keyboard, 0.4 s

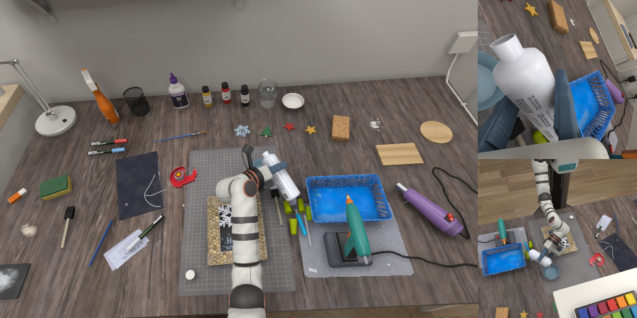R 90 729 470, 73 36 58, 52 -84 -14, 48. Camera 847, -5 82 57, 100 6 0

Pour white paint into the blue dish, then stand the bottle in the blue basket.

> d1 f10 k11 l7 x10
